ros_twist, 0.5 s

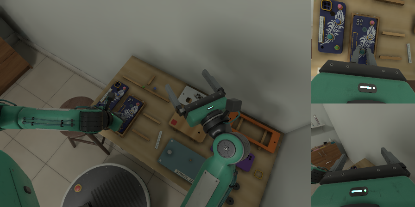R 584 117 347, 14 99 -7, 99 -15 -3, 110. L 381 255 39, 44 17 -88, 36 -93 1, 22. Base. Camera 365 -61 804, 21 34 -91, 84 -55 -1

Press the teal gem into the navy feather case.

right_twist: {linear: {x: 0.001, y: 0.000, z: 0.000}, angular: {x: 0.00, y: 0.00, z: 0.00}}
right_gripper: {position: 0.110}
left_twist: {linear: {x: 0.006, y: 0.002, z: 0.014}, angular: {x: -0.12, y: 0.29, z: 0.00}}
left_gripper: {position: 0.022}
cmd_vel: {linear: {x: 0.000, y: 0.000}, angular: {z: 0.000}}
